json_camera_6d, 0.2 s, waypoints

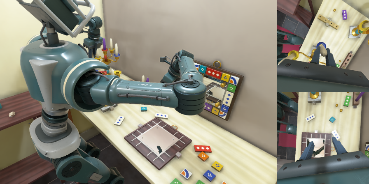R 117 -8 893, -37 64 67, 54 -44 72, 61. L -283 -218 1092, -24 74 63, 54 -44 72, 18. Base. Camera 707, 1 -85 -53
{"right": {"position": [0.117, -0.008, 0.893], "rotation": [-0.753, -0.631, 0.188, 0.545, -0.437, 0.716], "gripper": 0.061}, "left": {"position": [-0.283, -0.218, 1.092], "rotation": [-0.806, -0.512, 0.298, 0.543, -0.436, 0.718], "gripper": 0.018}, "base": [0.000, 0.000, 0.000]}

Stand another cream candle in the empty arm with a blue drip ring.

{"right": {"position": [0.118, -0.008, 0.893], "rotation": [-0.753, -0.631, 0.188, 0.545, -0.437, 0.716], "gripper": 0.061}, "left": {"position": [-0.282, -0.203, 1.100], "rotation": [-0.805, -0.512, 0.299, 0.543, -0.435, 0.718], "gripper": 0.012}, "base": [0.000, 0.000, 0.000]}
